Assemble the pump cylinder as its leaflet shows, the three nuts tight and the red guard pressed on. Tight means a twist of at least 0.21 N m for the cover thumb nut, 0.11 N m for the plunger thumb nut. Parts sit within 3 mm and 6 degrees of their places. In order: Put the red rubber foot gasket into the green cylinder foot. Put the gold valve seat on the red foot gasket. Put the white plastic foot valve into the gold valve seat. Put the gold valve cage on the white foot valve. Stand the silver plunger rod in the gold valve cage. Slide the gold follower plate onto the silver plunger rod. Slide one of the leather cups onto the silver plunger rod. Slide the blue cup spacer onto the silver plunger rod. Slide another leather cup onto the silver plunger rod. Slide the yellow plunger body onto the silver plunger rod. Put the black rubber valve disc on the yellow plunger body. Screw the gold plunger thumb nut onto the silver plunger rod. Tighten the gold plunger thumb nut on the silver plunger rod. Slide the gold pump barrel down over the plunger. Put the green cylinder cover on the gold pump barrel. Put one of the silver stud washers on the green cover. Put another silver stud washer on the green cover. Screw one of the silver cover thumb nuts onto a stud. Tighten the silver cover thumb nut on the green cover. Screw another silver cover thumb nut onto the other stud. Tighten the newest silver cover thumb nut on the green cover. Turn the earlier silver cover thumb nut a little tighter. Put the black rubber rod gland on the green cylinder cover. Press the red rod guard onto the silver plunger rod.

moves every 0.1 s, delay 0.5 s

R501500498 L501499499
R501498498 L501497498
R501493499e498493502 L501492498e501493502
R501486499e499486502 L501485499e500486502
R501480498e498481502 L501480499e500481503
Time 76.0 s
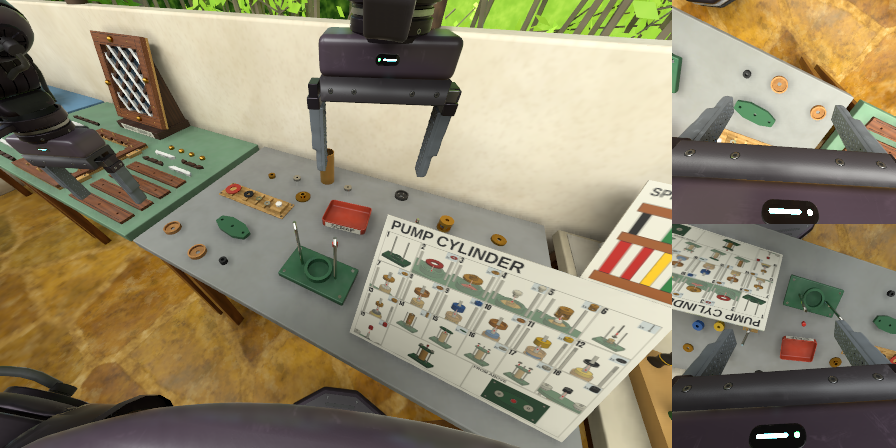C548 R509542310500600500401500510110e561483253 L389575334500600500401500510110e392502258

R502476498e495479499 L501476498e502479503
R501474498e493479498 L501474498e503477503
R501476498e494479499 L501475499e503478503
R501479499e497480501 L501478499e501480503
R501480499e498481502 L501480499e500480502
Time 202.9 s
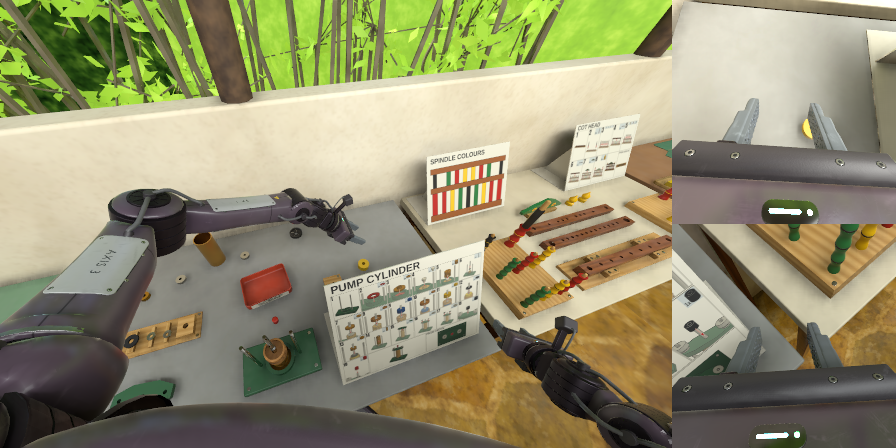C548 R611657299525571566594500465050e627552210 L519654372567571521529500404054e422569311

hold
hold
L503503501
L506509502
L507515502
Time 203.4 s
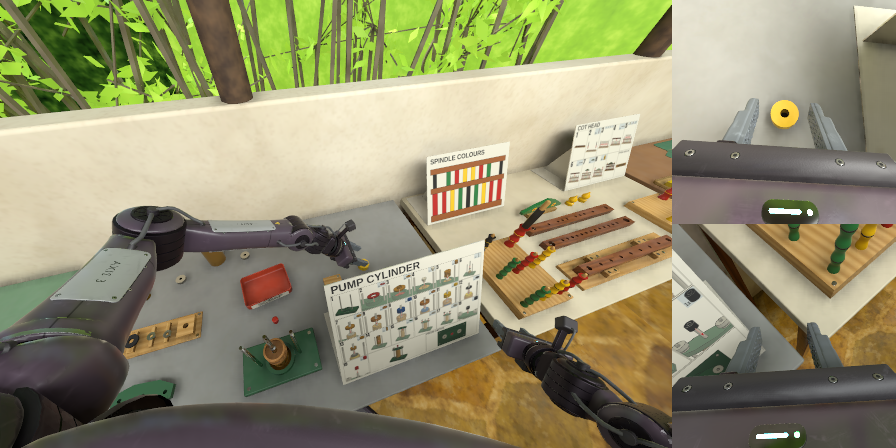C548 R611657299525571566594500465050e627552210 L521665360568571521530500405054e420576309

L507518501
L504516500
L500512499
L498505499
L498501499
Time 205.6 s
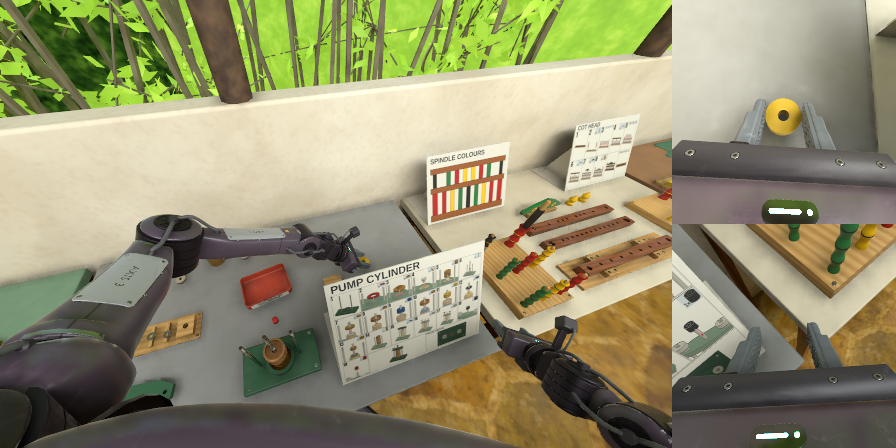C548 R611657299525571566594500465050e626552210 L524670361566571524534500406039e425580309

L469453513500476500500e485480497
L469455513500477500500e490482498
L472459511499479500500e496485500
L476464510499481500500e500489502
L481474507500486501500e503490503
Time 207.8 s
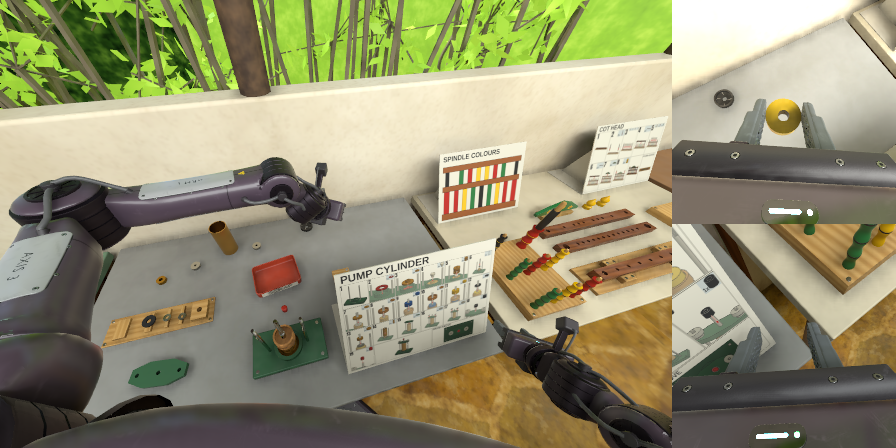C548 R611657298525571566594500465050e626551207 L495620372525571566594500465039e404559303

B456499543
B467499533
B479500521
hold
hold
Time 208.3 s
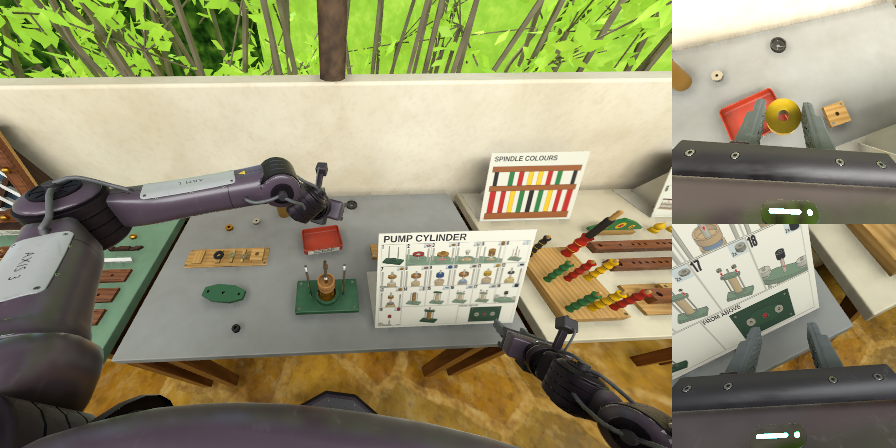C548 R612657300525571566594500465050e627552211 L496619373525571566594500465039e406559307

hold
hold
hold
hold
hold
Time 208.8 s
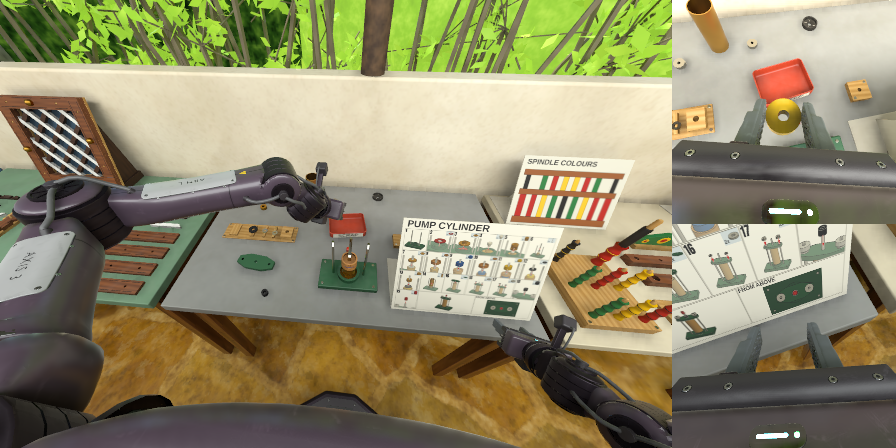C547 R612657301525570566594500465050e627552212 L496619374525570566594500465039e406560308

hold
hold
hold
L499496492
L499491484
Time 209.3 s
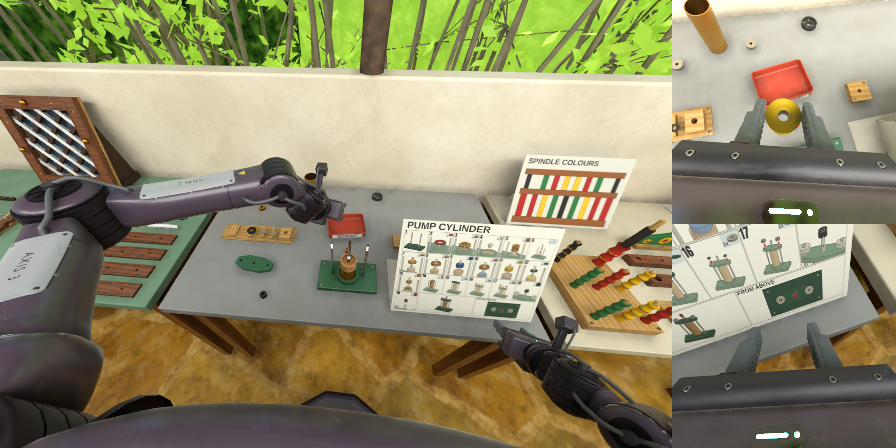C548 R612657299525571566594500465050e627551210 L496619373525571566593500465039e405559306

L500487475
L503487465500499500500
L508489456
L512493452
L514500456
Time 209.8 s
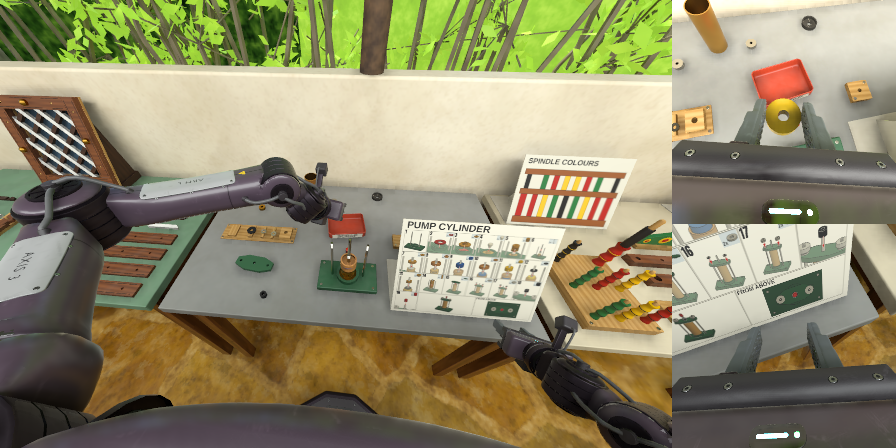C548 R612657299525571566594500465050e627552210 L496619372525571566593500464039e405559305

L515507463e525493513
L512510474e523487512
L508508485e518487507
L503505493e509492504
L500501497e503498501
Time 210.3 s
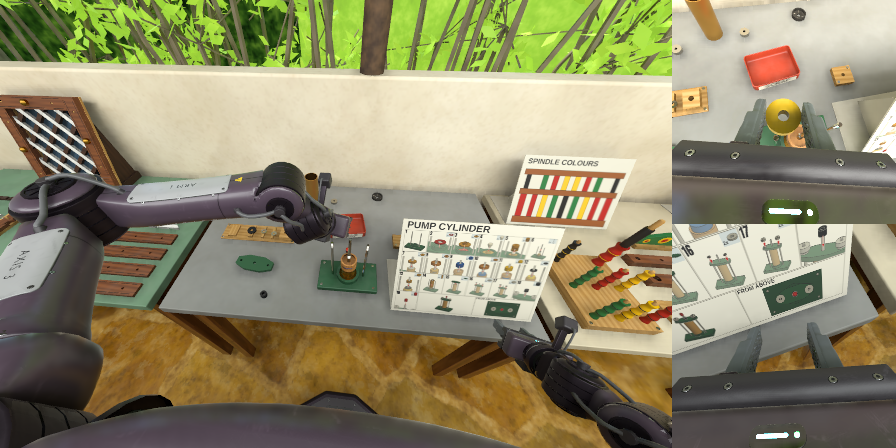C548 R612657299525571566594500465050e627552210 L499614352525570567594500465039e407558307

hold
hold
L501500505
L503500511
L505501516
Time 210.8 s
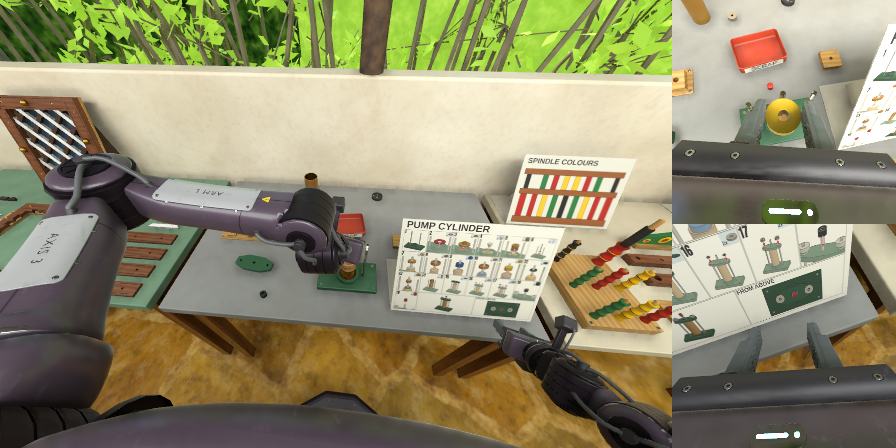C548 R611657300525571566594500465050e626552210 L505618341524571567594500466039e417553311

L506501519
L504503515
L501505508
L500506503
L499508500
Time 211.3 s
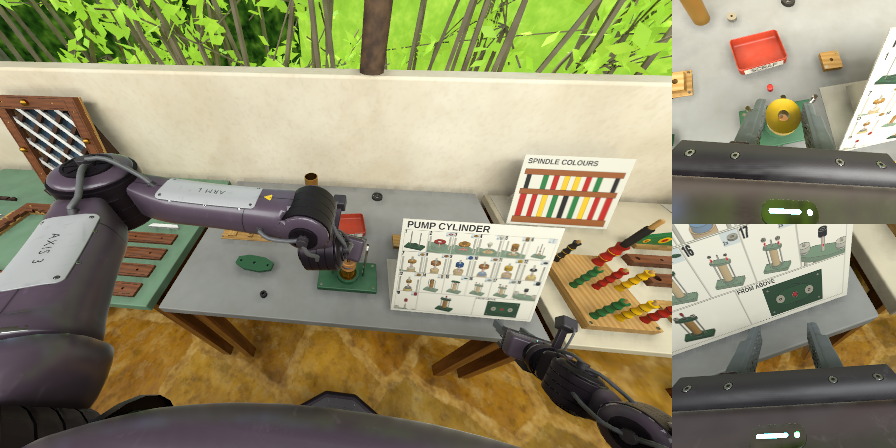C548 R611657300525571566594500465050e627552210 L506618343524571566594500466039e417553311

L499513498
L498518499
L499521499
L499523499
L499523499
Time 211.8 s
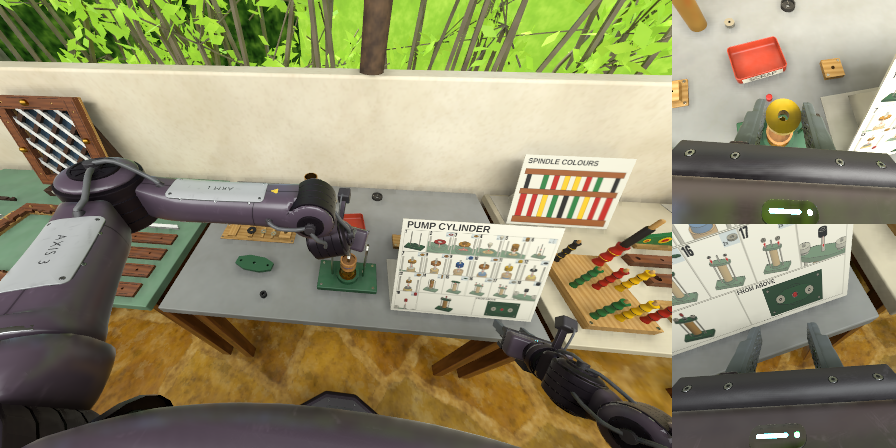C548 R611657299525571566594500465050e627552210 L508620350524571566594500465039e418555311

L499523498e503505500
L499523498e504505500
L499522499
L498520499
L498516499
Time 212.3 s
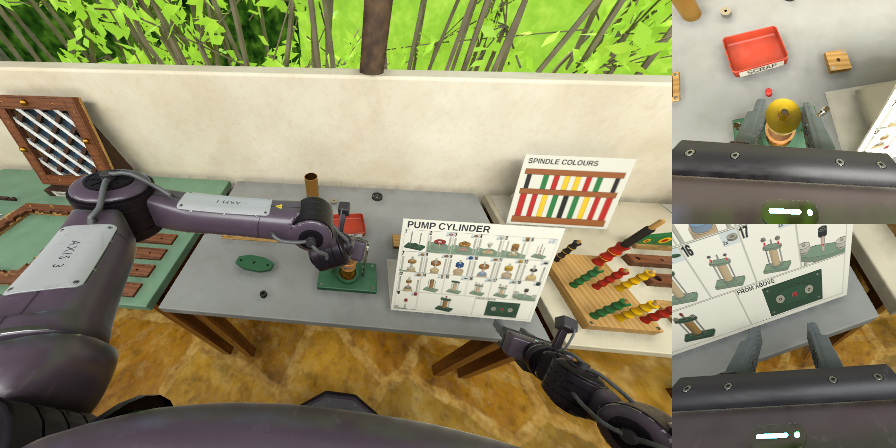C548 R611657299525571566594500465050e627552210 L508631350524571566594500466039e417560311

L499512498
L499508498500500500514
L499504499500500500507
hold
hold
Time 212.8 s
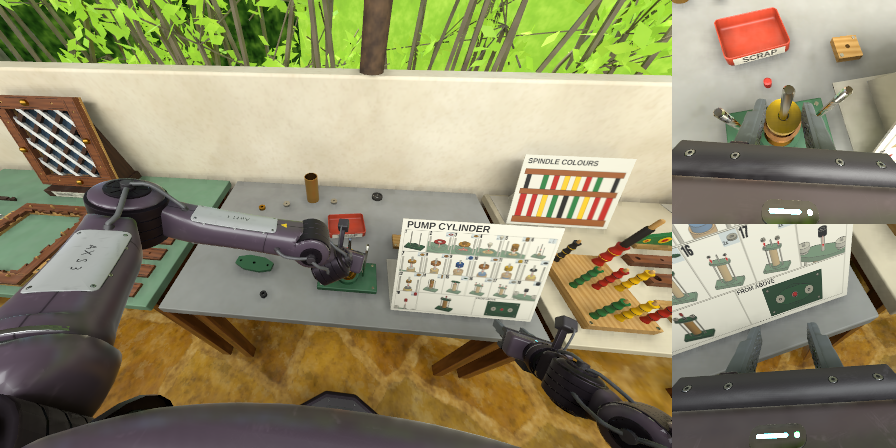C548 R611657299525571566594500465050e626552210 L508644350524571566594500466039e418564311

hold
hold
hold
hold
L497495494
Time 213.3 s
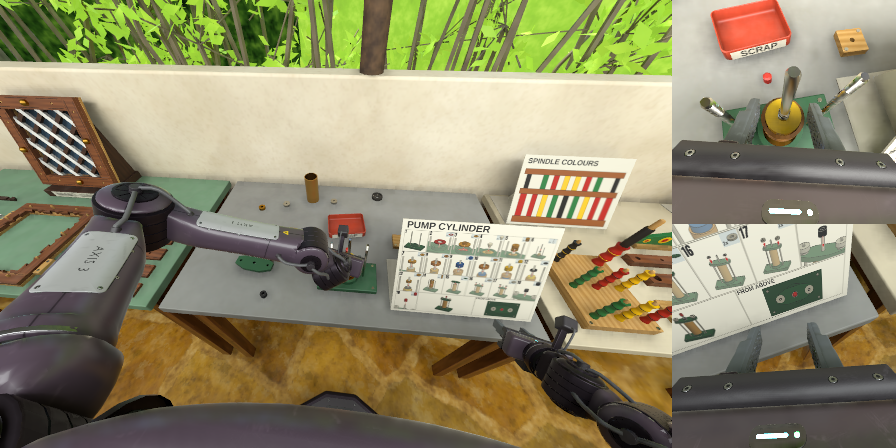C548 R611657299525571566594500465050e626552210 L508648350524571566594500465047e419565311

L495490488
L492486483500499500500
L488484480500497500500
L481485480500495500500
L473488485500494500500
L462495494500492500500
L452501503500490500504e470493486
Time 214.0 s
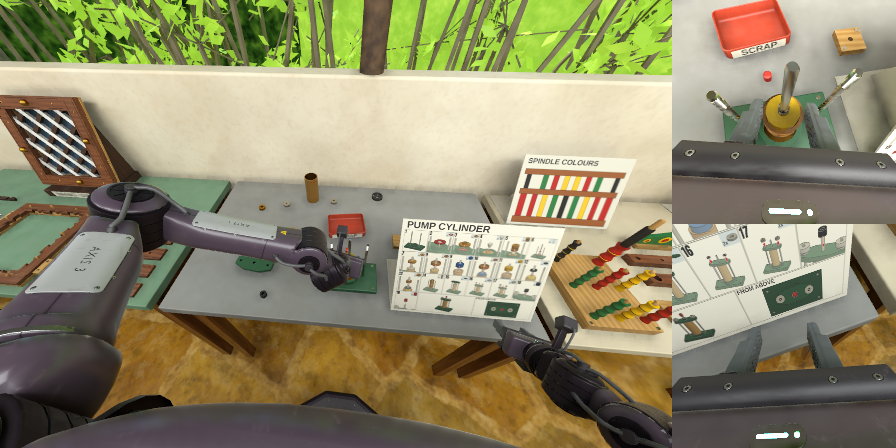C548 R611657299525571566594500465050e626552210 L508646347525571566594500465046e418565311

L449507511500490500500
L450510518500490500500
L451512522500490500500
L453512525500490500500
L455513529500490500500
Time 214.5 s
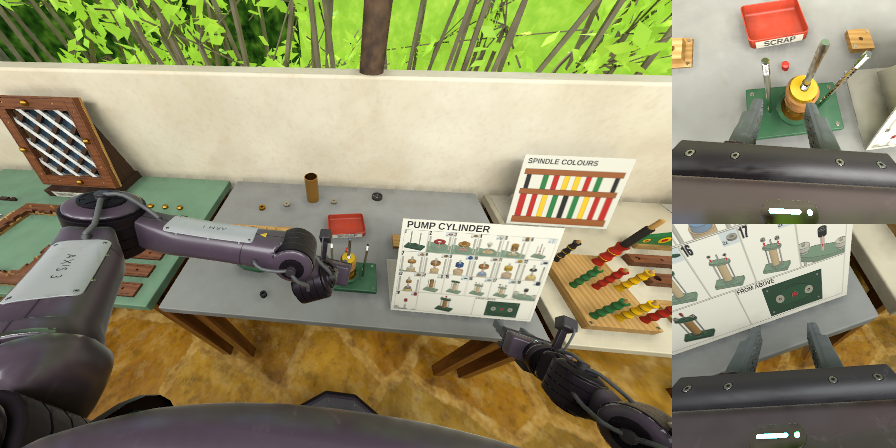C548 R611657300525571566594500465050e626552210 L495640340518571568597500475046e408566307

L458513531500490500500e492496493
L459513532500490500500
L460512534501489500500
L460512534500489500500
L461512534500490500500
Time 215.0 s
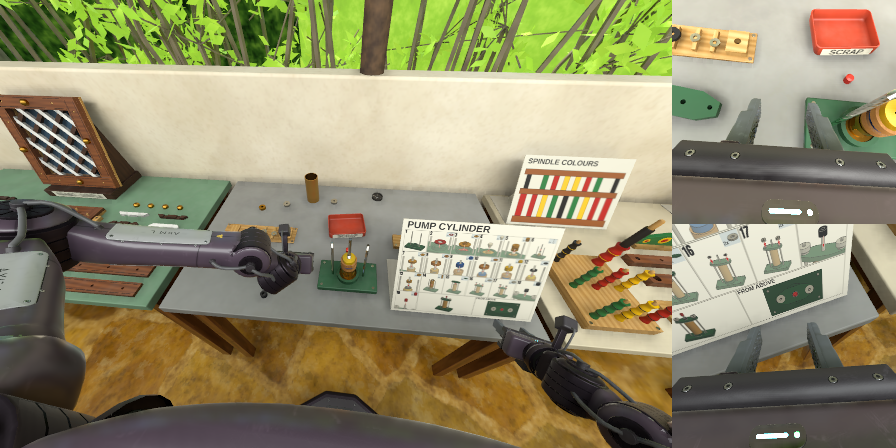C548 R612657300525571566594500465050e627552210 L468645350504571570600500494050e393561296

L462512534500490500500
L462511535500490500500
L461511534500490500500e512505510
L461512532501490500500
L465511528501491500500
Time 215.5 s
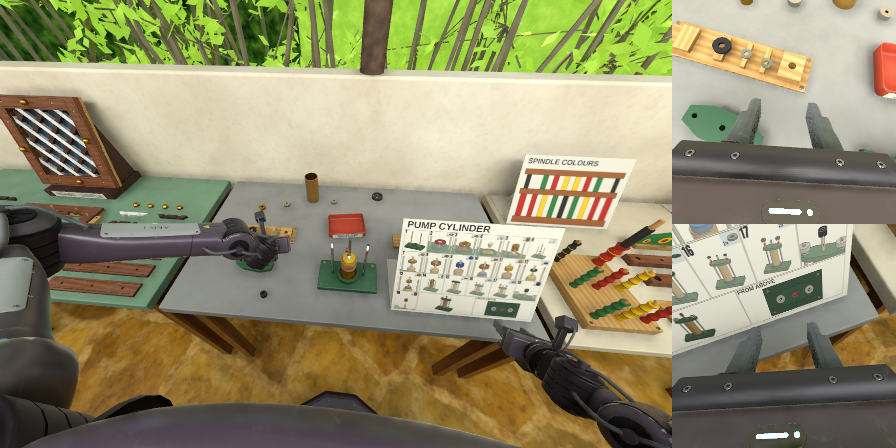C548 R612657300525571566594500465050e627552210 L445653369490571570599500515050e390561294

L470509522500492500500
L478506515500494500500
L485504509500497500500
L493501504
hold
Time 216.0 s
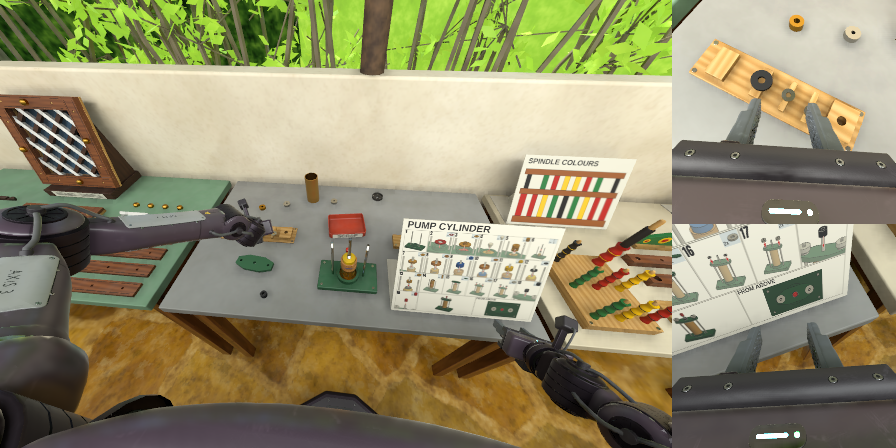C548 R612657299525571566594500465050e627552210 L424660389476571567594500534050e395565298

hold
L499499499
L499500500
L498504502
L497509504
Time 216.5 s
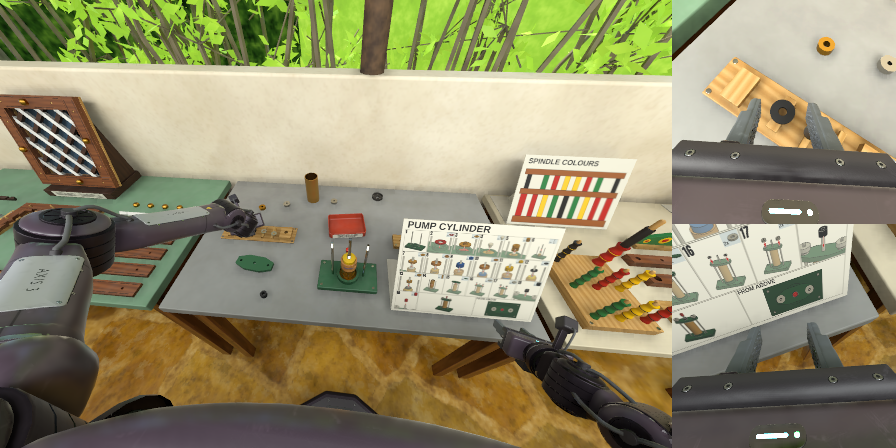C548 R612657299525571566594500465050e627551210 L413664397471571564591500542050e399568300

L496514507
L496518507
L497516504
L498512501
L499505499
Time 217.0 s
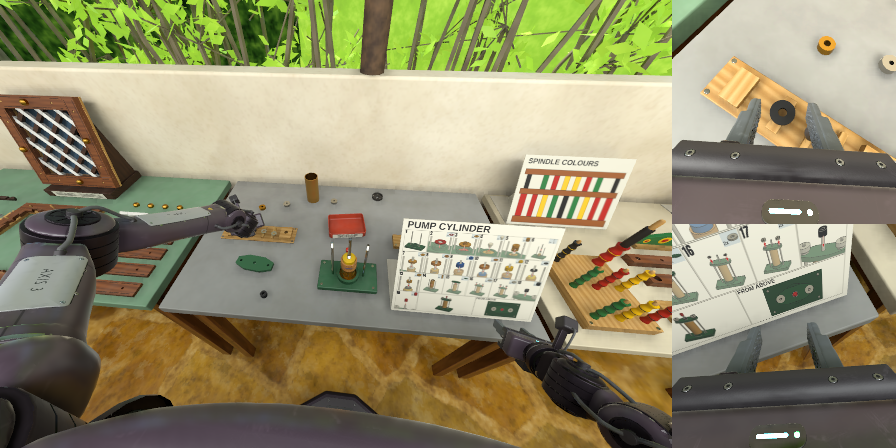C548 R612657299525571566594500465050e627551210 L413665398470571564591500542050e400569301

L499501498
hold
hold
hold
hold
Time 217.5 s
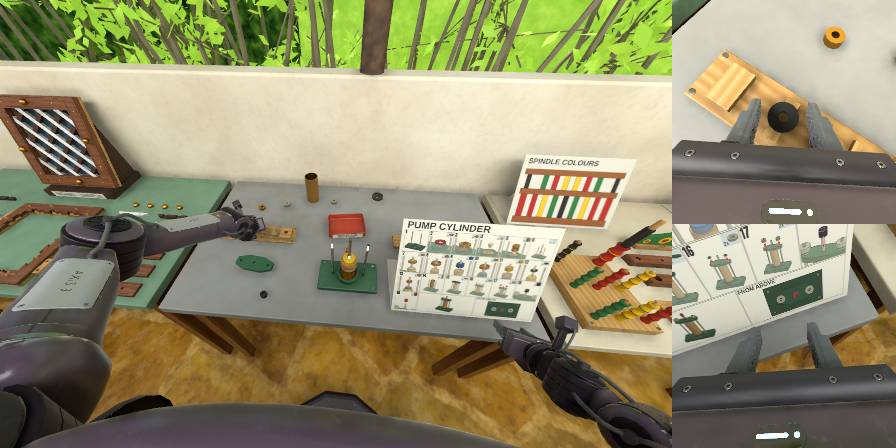C548 R612657299525571566594500465050e627551210 L411674401470571564591500542050e405575302

hold
L500499499
hold
hold
L500499499500499500475
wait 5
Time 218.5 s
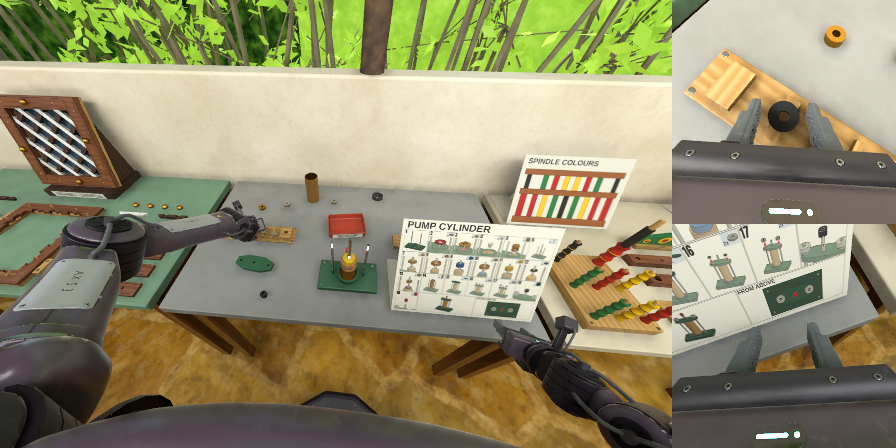C548 R612657299525571566594500465050e627551210 L411674401470571564591500542050e406575302

hold
L500494498500500500492
L501488498501501500500
L506485495501503500500
L514484491500505500500
L524480486500507500500e490485497
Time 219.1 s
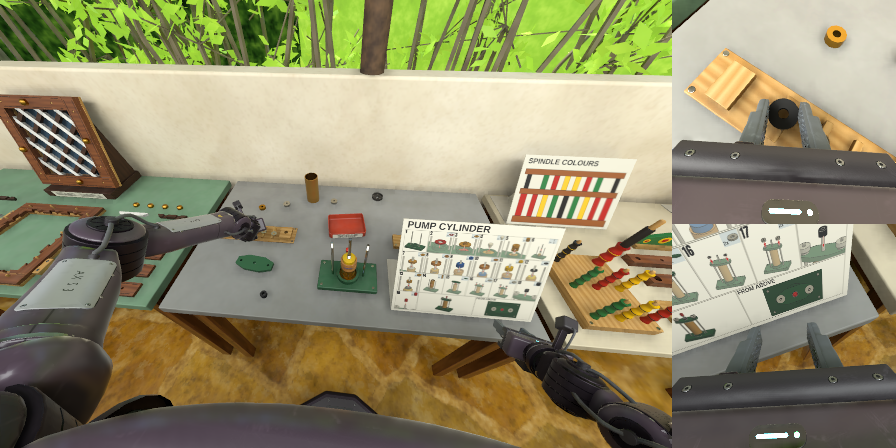C548 R612657299525571566594500465050e627551210 L411674401470571564590500543032e406575303

L532476482500509500500e488481496
L536474478500511500500
L538474475500511500500
L538473474500511500500
L538473474500511500500
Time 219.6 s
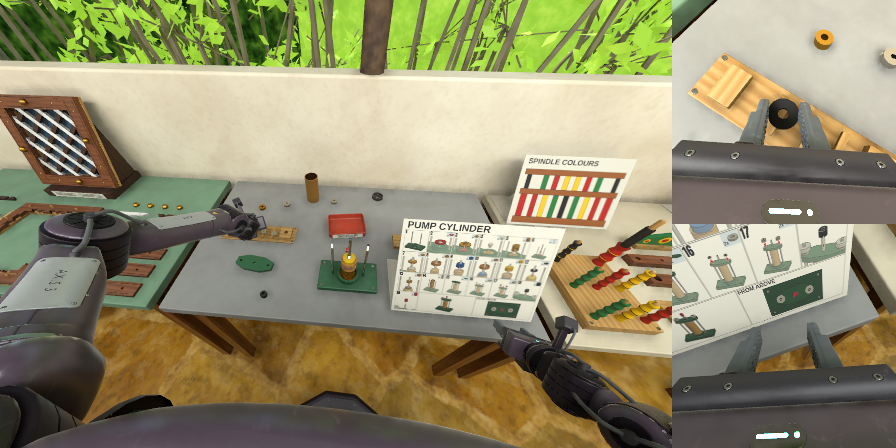C548 R612657299525571566594500465050e627551210 L415668399473571565592500539032e402571301

L538473473500511500500
L538474472499511500500e496488498
L537474472499511500500e498487500
L536474471500510500500
L536474470500510500500
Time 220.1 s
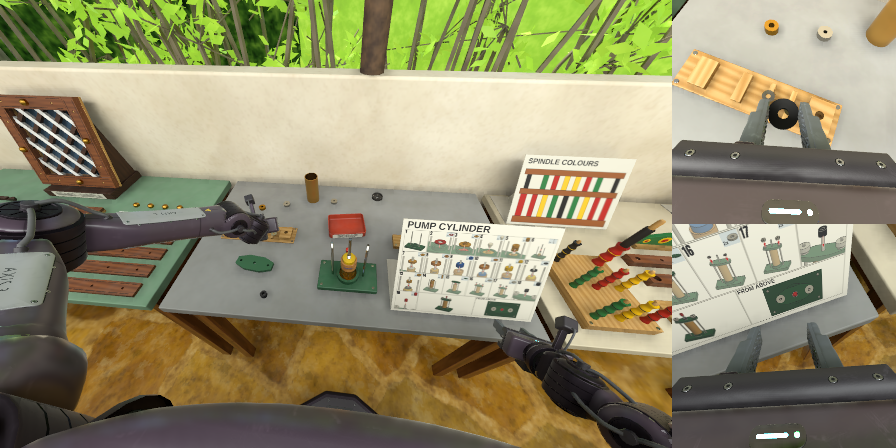C548 R612657299525571566594500465050e627552210 L435654387486570570598500519032e394562297

L536475469500510500500
L536476469500510500500
L537478468500510500500
L538479468500510500500e515491512
L539482469500509500500e522490516
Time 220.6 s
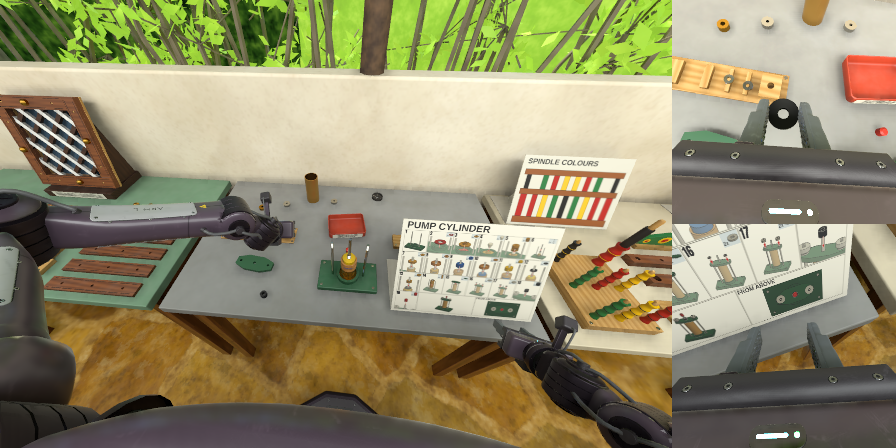C548 R612657300525571566594500465050e627552210 L456639372501571571600500499032e390555295

L542485473500509500500
L545488476500509500500
L543492481499508500500
L537495487499507500500
L526496491500505499500
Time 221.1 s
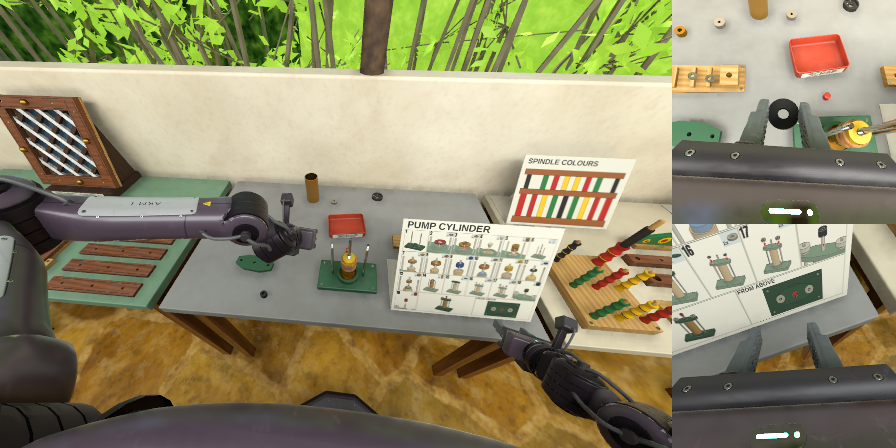C548 R612657300525571566594500465050e627552210 L477626354515570569598500479032e394551298

L516497494501503499500
L507498497
hold
hold
hold
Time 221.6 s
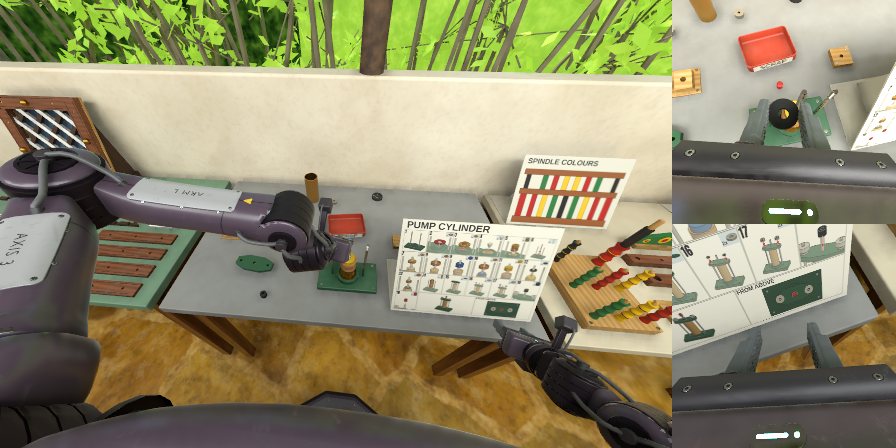C548 R611657300525571566594500465050e626552210 L500621343525571566593500464032e411549309

hold
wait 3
L501500506
L504501513e503498500
L505502516
L505503515
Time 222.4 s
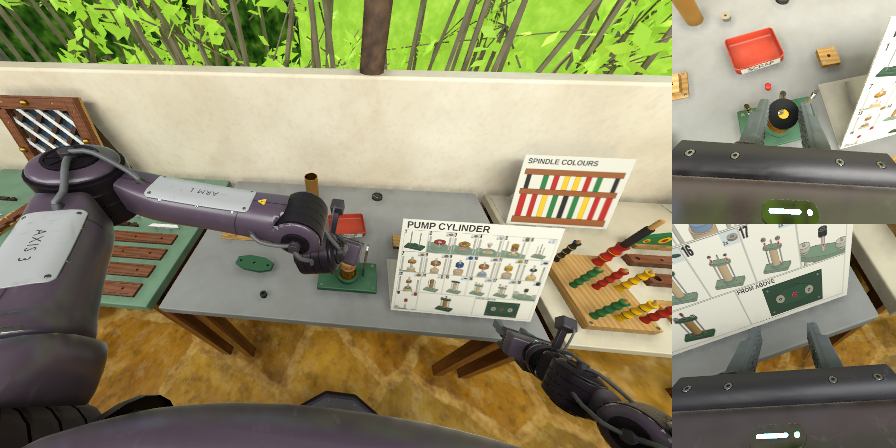C548 R611657300525571566594500465050e627552210 L505620342527570565592500461032e415550310

L503506509
L500508503
L499512499
L498516498
L499521499
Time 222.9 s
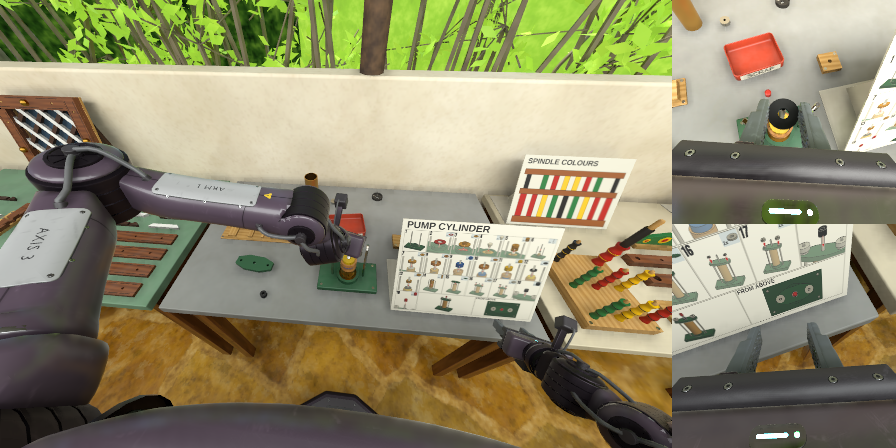C548 R611657300525571566594500465050e627552210 L507621348527570565592500461032e416549311

L499524499
L499526499
L499525498
L499523499
L499520499
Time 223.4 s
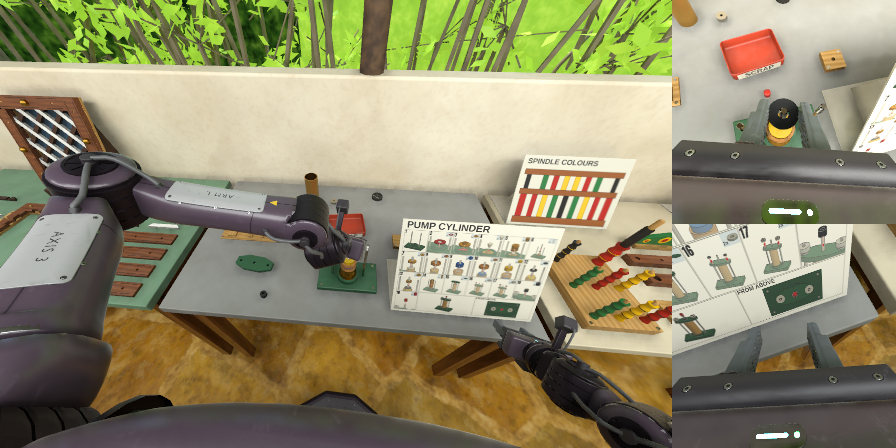C548 R611657300525571566594500465050e627552210 L508628349527570566592500461032e417552311

L499514499
L499509498500500500514
L498504499500500500511
hold
hold
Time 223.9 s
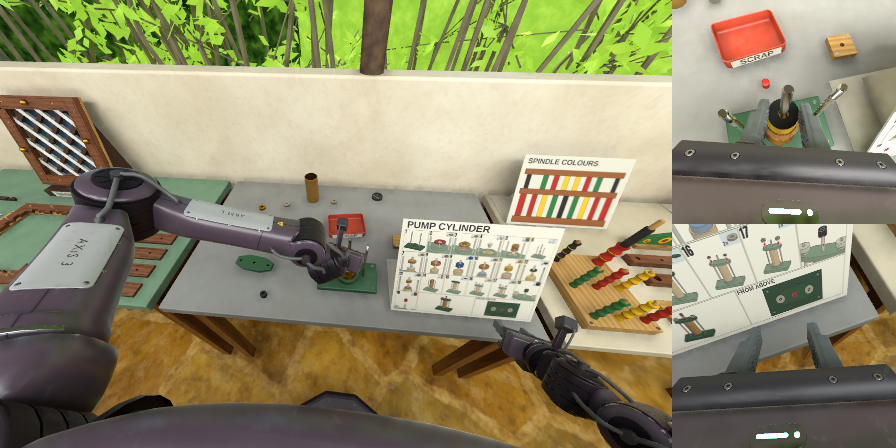C548 R611657300525571566594500465050e627552210 L508643349527570565592500461032e418559311

hold
hold
hold
hold
L497495494e500496500
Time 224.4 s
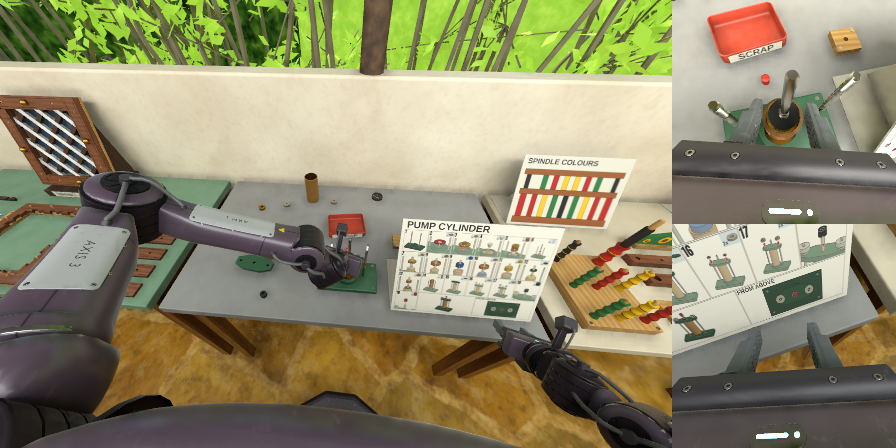C548 R611657299525571566594500465050e627552210 L508646349527570565592500461046e418561312

L495491488
L493489485499499500500
L491488484498496500500
L486490484497489501500
L479492486494482502500e516517503
L470495489491474502500e525507508
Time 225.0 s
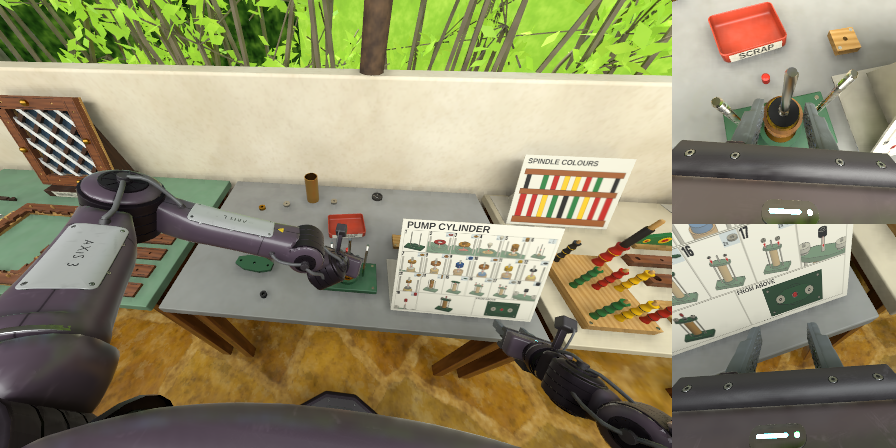C548 R611657299525571566594500465050e627552210 L507645348527570566592500461043e418560311

L462498492489468501500e531480509
L458501496489464500500e529459510
L456504499489463500500e519461504
L459506501488463498500e509467500
L463508504489464496500e504470498
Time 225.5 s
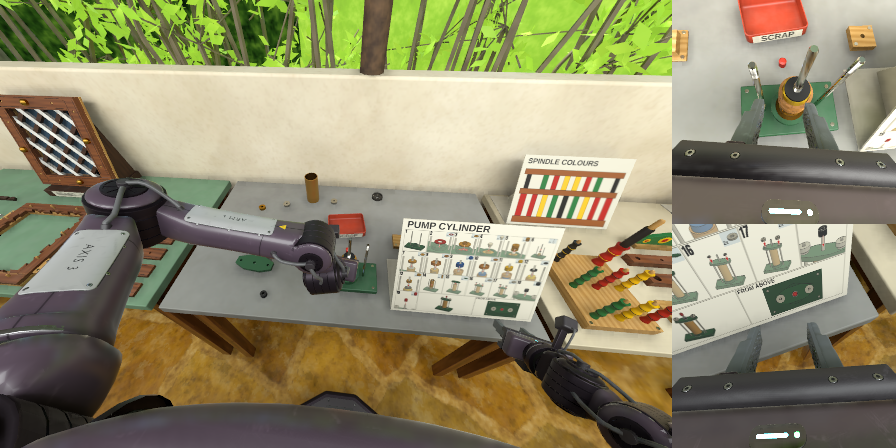C548 R612657300525571566594500465050e627551210 L500639340513576564598499481043e419563311

L467510506490464494500e502475497
L471511508491464492500e494489497
L476512511492464491500e486506498
L479513512493465490500e484516499
L482514513495465489500e483517498
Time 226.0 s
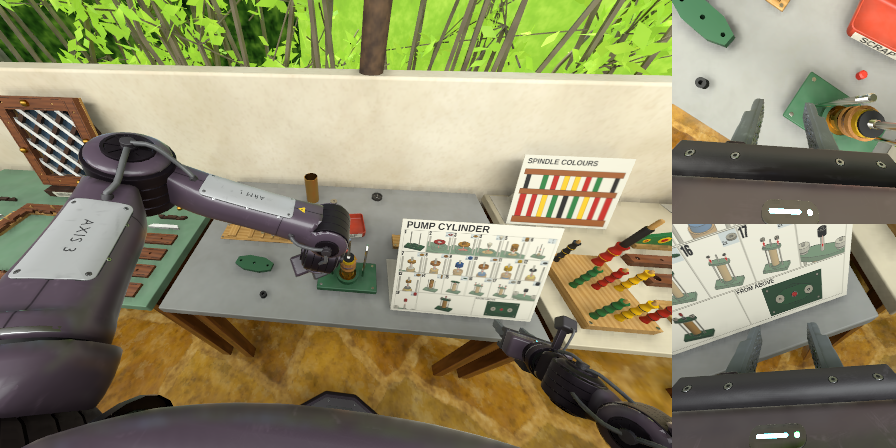C548 R611657300525571566594500465050e626552210 L477642339478588542588500547043e429547314

L485515514497465489500
L488515515498465489500
L490514517500466488500
L492513516501469489500
L494511513502474491500
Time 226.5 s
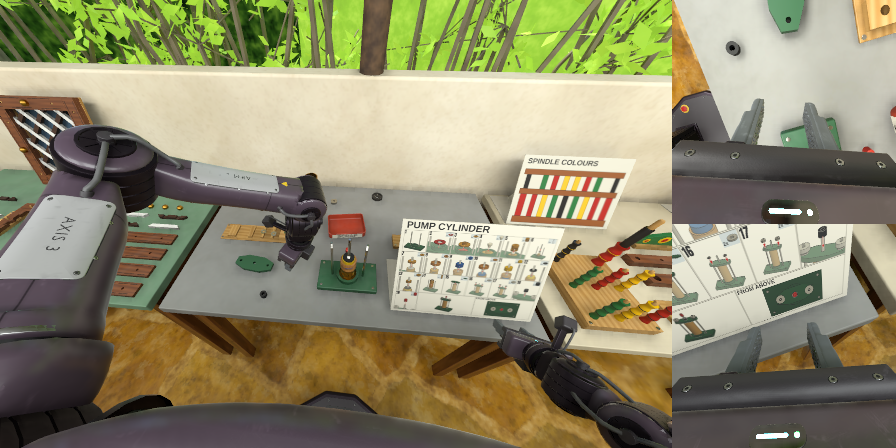C548 R611657300525571566594500465050e626552210 L464649345476596510537500593043e424545313

L497508510502481494500
L498505506502488496500
L499502502501494498500
hold
hold
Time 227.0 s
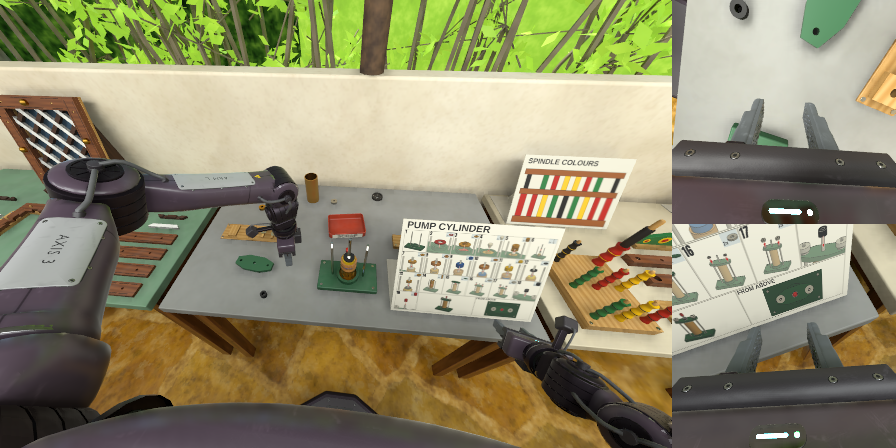C548 R612657299525571566594500465050e627552210 L459657354495600498474500597043e415554310

hold
B501503497
B503511487
B507522474
B512533461
B516543450
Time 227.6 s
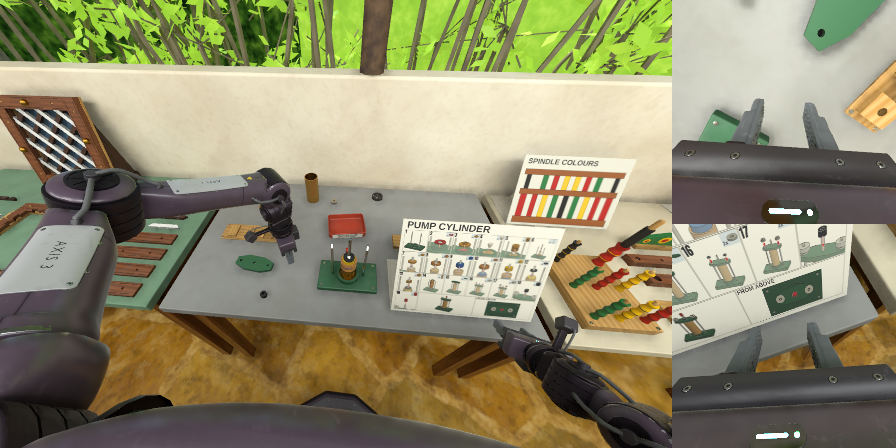C548 R612657299525571566594500465050e627552210 L458659357500600500459500591043e412558309

L497501501 B519550441
B521555435
B522558432
B522558431
B522556433
